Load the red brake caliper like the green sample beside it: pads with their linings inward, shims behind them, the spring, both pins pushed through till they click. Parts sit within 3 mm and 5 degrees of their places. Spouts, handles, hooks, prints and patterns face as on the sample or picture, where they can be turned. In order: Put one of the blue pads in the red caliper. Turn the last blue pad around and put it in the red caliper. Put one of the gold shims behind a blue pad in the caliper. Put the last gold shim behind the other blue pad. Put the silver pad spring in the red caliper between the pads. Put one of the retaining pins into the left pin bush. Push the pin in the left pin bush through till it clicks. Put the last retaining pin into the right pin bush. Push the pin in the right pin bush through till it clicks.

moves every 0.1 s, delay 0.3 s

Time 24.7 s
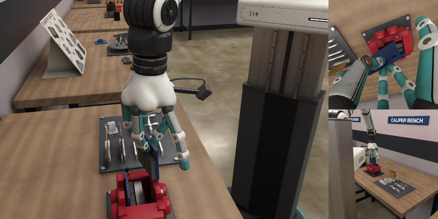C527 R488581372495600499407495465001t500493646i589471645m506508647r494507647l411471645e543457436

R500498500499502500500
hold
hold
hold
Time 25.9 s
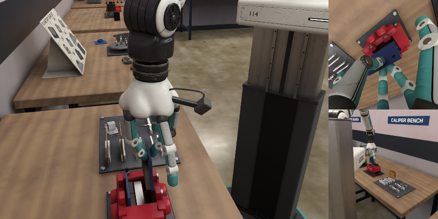C527 R488582369494600498402493482001t500493646i589471645m506508648r494508647l411471645e543458435

R501507501501499500500
R501512501
R500514502
R500515502t501522484m489485489r514479482
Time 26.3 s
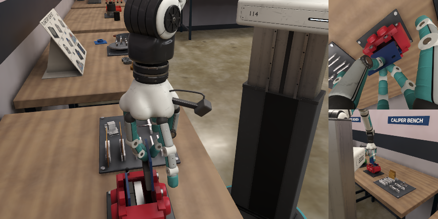C527 R488584369494600499402494482001t500493645i589471645m506508648r494508647l411471645e542460435

R500516502
R500520501
R500523501
R500519501
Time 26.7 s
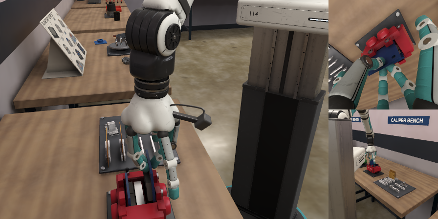C527 R488591369494600499402494481001t500493646i589471645m506508648r494508647l411471645e541464433

R499513502
R499509502
R500507502
R500503501
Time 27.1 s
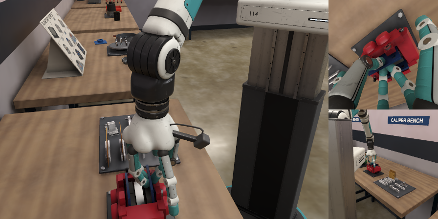C527 R488600369494600499402494481001t500493646i589471645m506508648r494508647l411471645e540470431

hold
hold
R500500501t501512493m494492495r508489492
Rt500499500m500499500r500499500
Rm500501500r500501500
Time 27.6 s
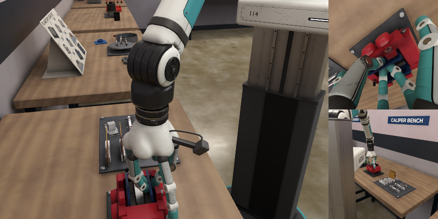C527 R488602369494600499402494481001t500493646i589471645m506508648r494508647l411471645e539472430

Rm500501499
Rt500500499m500500499r500500499
Rt500499500m500500499r500500499
Rt500495500m502502499r498503499
Rt500494500r497503499
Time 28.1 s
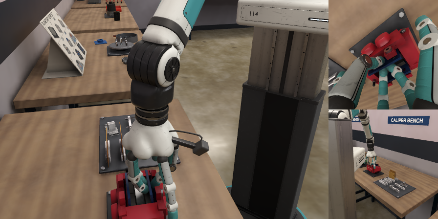C527 R488602369494600499402494481006t500492645i589471645m507510648r493510647l411471645e539472430

Rt500494501
Rt500495501r499501500
Rt500497501
Rt500498501r501499500
hold
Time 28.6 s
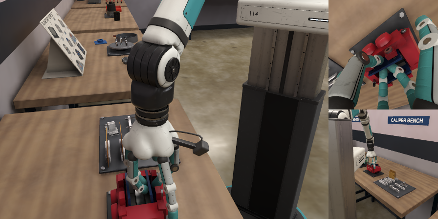C527 R488602369494600499402494481013t500487645i589471645m509512647r491513646l411471645e539472430

hold
R500494502t500499501
R500486502t500500501
R498474505500500500500t500502500i503499499m500501500l497499499
R496466512
R489474530500500499500t500501500i512496493l488496493
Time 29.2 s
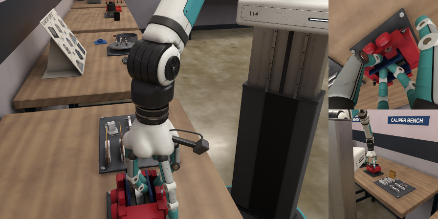C527 R488600369494600499402494481014t500485646i589471645m509512647r491512646l411471645e539470431

R482487547500500498500i513496492m500499500l487496492
R478497556t500499501i513496491l487496492
R478501558501500498500i511496491l489496492
R479502558501501498500i509497493l492497493
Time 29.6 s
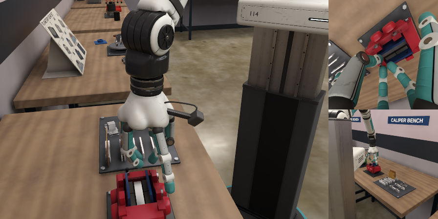C527 R484590381495600499402495481013t500487646i600468639m509513647r491512646l401468640e538460438

R479502557500501498500i506498495l495498495
R479505557500500498500l496499496
R479509556l498499498
R482512548501500499500i502499498
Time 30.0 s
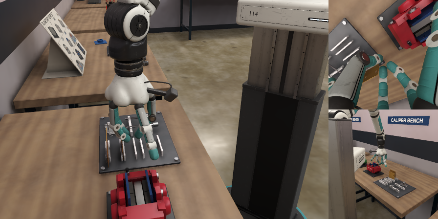C527 R474591405498600499402498482013t500486647i612464630m509512647r491512646l391465633e532455450

R486514539501501499500l497499498
R491512527i503499497l496499496
R495508516i501500499
R499503507
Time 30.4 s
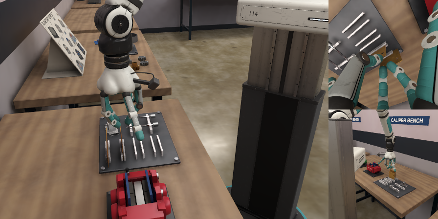C527 R467595424500600500402500482013t500486647i611464631m509512647r491512646l391465633e526455457

Ri502500498
R501499501500500500500i502499498
hold
hold
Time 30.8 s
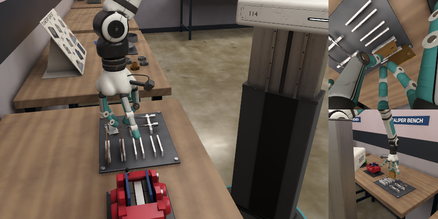C527 R465598430500600500402500482013t500486647i611464631m509512647r491512646l387464629e523457460

Ri501500499
hold
R501499500
R501499499
hold
Ri502499498
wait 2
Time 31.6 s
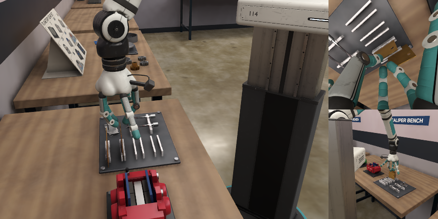C527 R465598429500600500402500482013t500486647i611464631m509512647r491512646l387464629e523457460

R500502501
R500506501
R500510501
R500511501
R500510501
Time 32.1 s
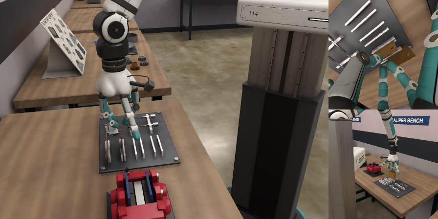C527 R465600429500600500402500482013t500486647i613463629m509512647r491512646l387464629e522458460

R500507500500500500500
R501504500
hold
R501499501
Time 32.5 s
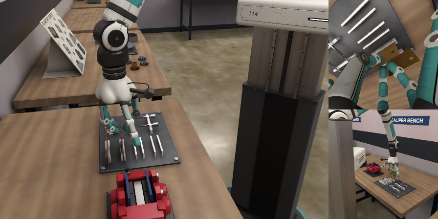C527 R465604429500600500402500482013t500486647i613463629m509512647r491512646l387464629e521461459

Rt500502500m498498500r501499501
Rt500505500m496495500r503496501
Rt500505500m496495499r503496500
Rt500506499m496494499r504495499
Rt500506499m495494501r505494501
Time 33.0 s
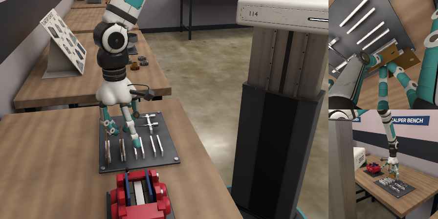C527 R465604429500600500402500482011t500487647i613463629m508511647r492511647l387464629e521462459

Rt500501500m496496502r505494502
Rt500503498i499500501m496496496r504496496l501500501
Rt500508494i496501503m494493491r506493491l504501504
Rt500512492i493502506m492491489r508492490l506502505
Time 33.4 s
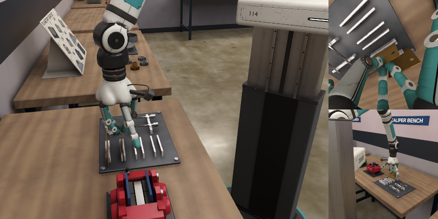C527 R465604429500600500402500482002t500492647i613463629m506507650r493508650l387464629e521462459

Rt500510493i494502505m492492491l506502505
Rt500508495i494502505r507492493l506502505
R501499501i494502505l506502505
Ri494502505m493491493l506502504
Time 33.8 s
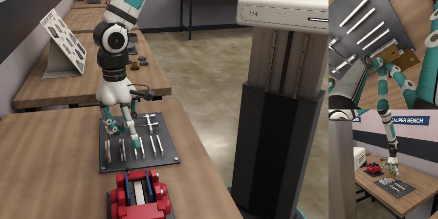C527 R465605429500600500402500482000t500494645i608465633m506507647r494507647l392465633e521462459

R501498501t500510494i494502504m492489492r509490492l506502504
R501493501t500516489i497501502m488485487r512485487l506502504
R501485501t500517488m487484487r513484487l507502504
R500476500t500517488i497501502l506502504
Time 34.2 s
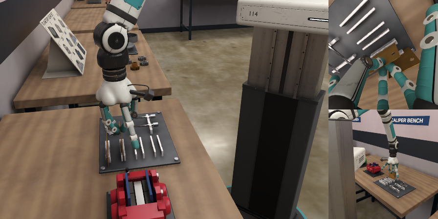C527 R465605429500600500402500482000t500494645i602467639m506507647r494507647l399467639e521462459

R500467500r513484487l505502503
R501455500
R502447496
R504451479
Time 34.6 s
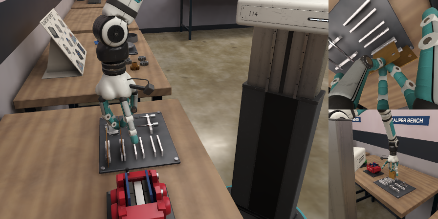C527 R465597429500600500402500482000t500494645i598468641m506506647r494507647l406469643e524455461

R508463461500500501500
R510480448500500502500
R511494442500500502500
R512501440499500502500
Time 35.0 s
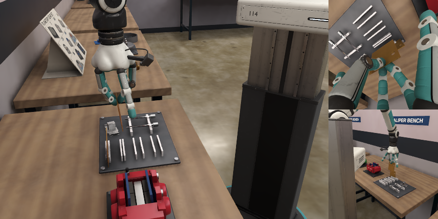C527 R465579426500600500402500482000t500494645i596468642m506506647r494507647l408470644e530447462

R511501439499500502500r514484486l501500500
R512502440499500502500
R512504442499499503500
R510505448r514484485l502500501
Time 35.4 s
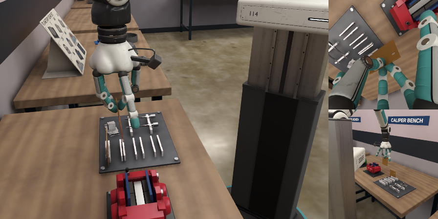C527 R470575398497600500402497482000t500494645i596468642m506506647r494507647l408470644e535451449

R508505457499500502500
R505504470
R504502483499500501500
R502500493
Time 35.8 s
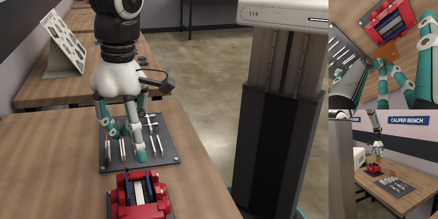C527 R474577374493600500402494482000t500494645i596468642m506506647r495506647l410471645e538462437

hold
hold
hold
hold
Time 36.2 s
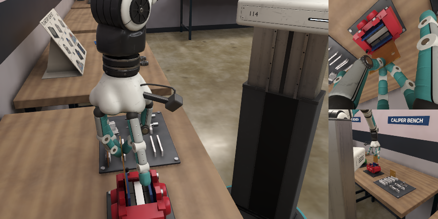C527 R476578367492600499402492482000t500494645i596468642m506506647r495506646l411471645e538465435

R499499502
hold
R499499502
Rm488485488
hold
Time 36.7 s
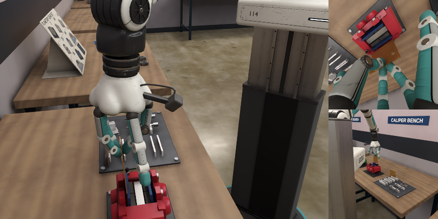C527 R475578367492600499402492482000t500494645i596468642m506506647r495506646l411471645e538465435

hold
R501501502
R501504502500501501500
R501506502
R501506502500501500500
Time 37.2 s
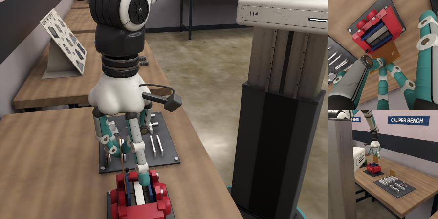C527 R475579367492600499402492482000t500494645i596468642m506506647r495506646l411471645e538465435

R501505502
R500504501t501516489m488486488r515484484
R500502501
hold
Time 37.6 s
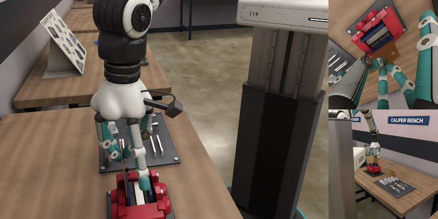C527 R476581367492600499402492483000t500494645i596468642m506506647r495506646l411471645e538466435

hold
R500504502
R500511502
R500520502
R500524501
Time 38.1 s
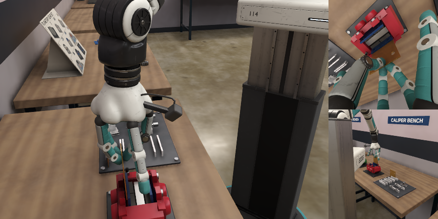C527 R476583367492600499402492483000t500494645i596468642m506506647r495506646l411471645e537467434

R500523501
R500518501499500501500
R500513501
R501509502
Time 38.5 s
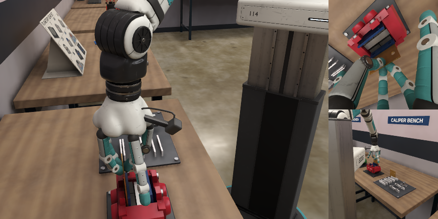C527 R476592367492600499402492483000t500494645i596468642m506506647r495507646l411471645e536473432

hold
hold
hold
R500499501t501508495m493493495r508491493
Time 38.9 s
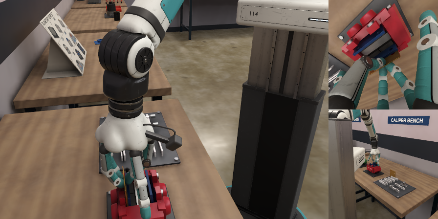C527 R476597367491600499402491483000t500495645i596468642m506506647r495507646l411471645e535476432

Rt500499500m500499500r500499500
Rm501500500r500501500
Rm500500499r500500499
Rt500499500m500500499r500500499
Rm500501499r500500499
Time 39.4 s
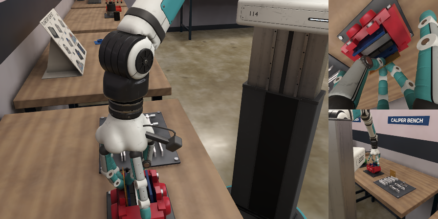C527 R476597367491600499402491483002t500493645i596468642m507507648r494508647l411471645e535476432

Rt500495500m502503499r498502499
Rt500495500
Rt500495500r499502500
Ri503499498l496499498
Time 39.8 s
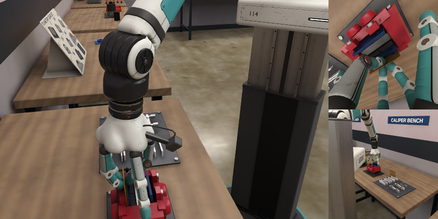C527 R476597367491600499402491483004t500492645i596468642m508509648r493509647l411471645e535476432

Rt500499501i509497493m500501500l487496492
Ri510497493l482494489
Rt500499501i510497492l483495489
Rt500499501i509497493m499500500r500501500l489497491
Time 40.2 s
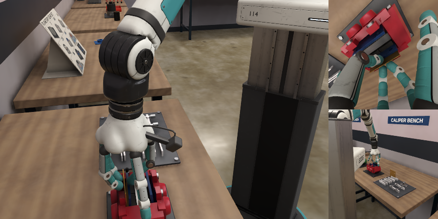C527 R476597367491600499402491483011t500487645i597468641m509511647r492511646l409470644e535476432

Ri504499496l494498495
R500496502l496499496
R500490502i504499496
R498480506500500499500i507498494
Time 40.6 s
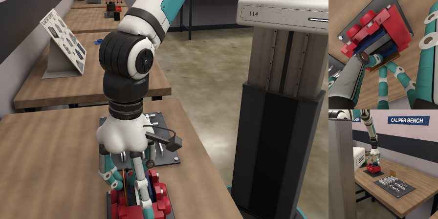C527 R476597367491600499402491483012t500486646i608465634m509511647r492511646l391465632e535476432

R495471515
R490475530500500499500i504499496
R485490547501500498500i502499498
R481503558501500497500i502499498
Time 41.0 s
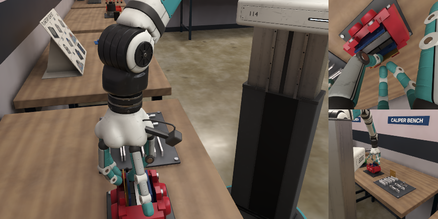C527 R475592368492600499402492483012t500486646i610464632m508511647r492512646l388464629e536470434

R479507561500499497500
R479508562500499497500i501500499
R480510561501500497500
R482513556501500497500
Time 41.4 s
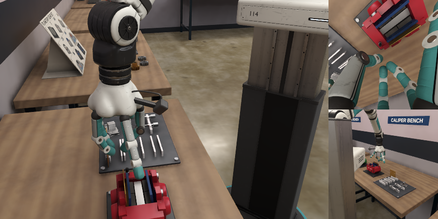C527 R468589388495600499402494483012t500486646i612463630m508511647r492512646l388464629e530462444

R484516547501499498500
R488515536501499498500
R493511524
R497505513
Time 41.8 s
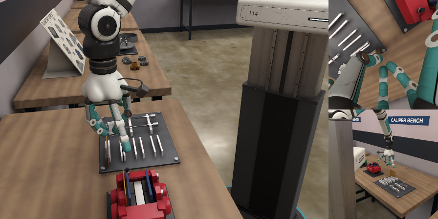C527 R460594413499600499402499482012t500486646i612464630m508511647r492512646l388464629e523462455

hold
hold
hold
hold
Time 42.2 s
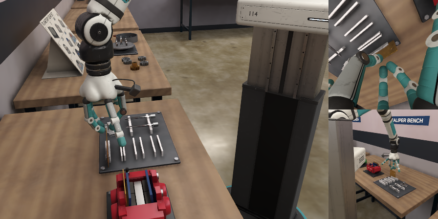C527 R457598422500600500402500481012t500486646i612464630m508511647r492512646l388464629e520464457

hold
R501499500
hold
R501499500
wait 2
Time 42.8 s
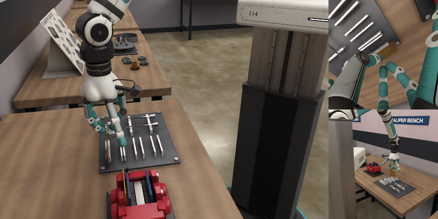C527 R457598422500600500402500481012t500486646i612464630m508511647r492512646l388464629e521464457

R500503500
R500507500
R500510501500501500500
R500510501
R500510501
R501508501
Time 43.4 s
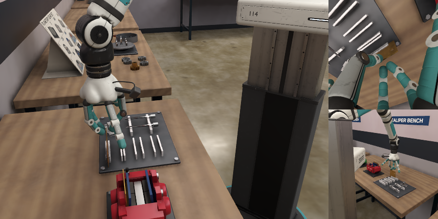C527 R457600421500600500402500482012t500486646i612464630m508511647r492512646l388464629e520466457

R501504501
hold
hold
Rt500502500m499499500r501499500
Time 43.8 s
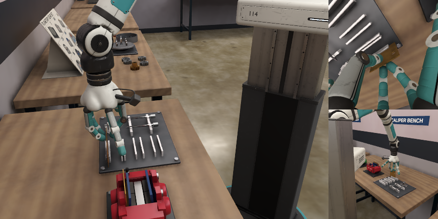C527 R457605421500600500402500482012t500486646i612464630m508511647r492512646l388464629e519468456

Rt500505500m497496500r502496500
hold
Rt500505500m497496500r503496500
Rt500505500m496495501r504496500
Rt500505500m499499499r505495501
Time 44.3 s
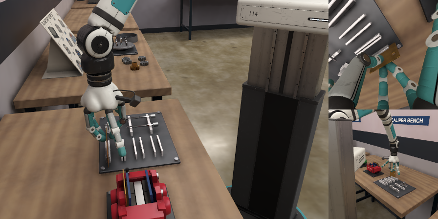C527 R457605421500600500402500482006t500490647i612464630m507509647r493509647l388464629e519469456

Rt500502499m497497497r503497498
Rt500505495i497501503m495494494r505494494l503501503
Rt500509493i494502505m492490493r506491492l505501504
Ri494502505m492491493r507492493l506502505
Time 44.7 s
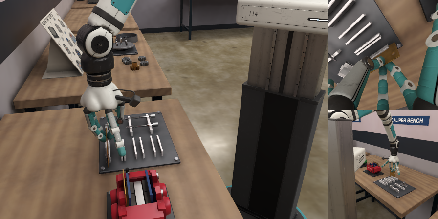C527 R457605421500600500402500482003t500493647i612464630m507508648r494508649l388464629e519468456

Rt500509495i494502505l506502505
R501497500t500511493i494502505m492490492r508491492l506502505
R501493500t500518488i494502505m488485488r512486488l506502504
R501486501t500519487i494502504m488484487r512485488l506502504
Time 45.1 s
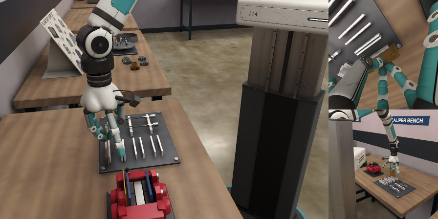C527 R457605421500600500402500482001t500494646i606466635m506507647r494507647l393465634e519469456

R501477501i497501502l506502504
R501467501i498500501m487484487l507502504
R501456500i497501502l507502504
R502448496l507502504
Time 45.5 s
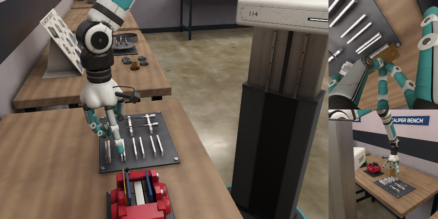C527 R457600421500600500402500482000t500494645i599468640m506507647r494507647l401468639e520465457

R511451484
R520461470i498501501m487483486r512486488l504501502
R527478458
R531493451
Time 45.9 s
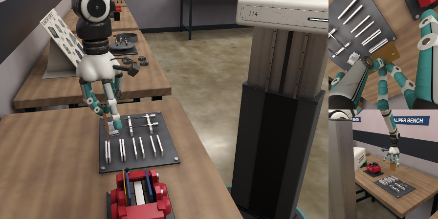C527 R458580419500600500402500483000t500495645i597469642m505507647r494507647l409470644e527453459

R533500448i498500501
R533501449
R532502450
R532504451
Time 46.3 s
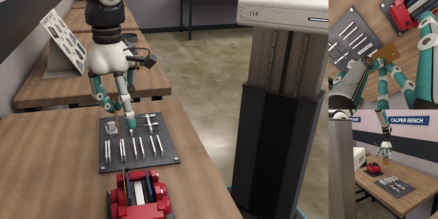C527 R471575398500600501402500482000t500495645i595469643m505507647r494507647l411471645e534451450

R528506456
R523506464
R516504476
R510502486
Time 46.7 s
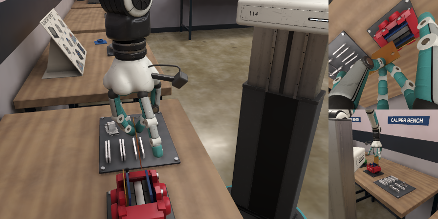C527 R484577377500600501402500482000t500495645i594469643m505507647r494507647l411471645e540456440

R504500494
R501499500
R500499502t499518487i499501500m487482485r512487489
hold
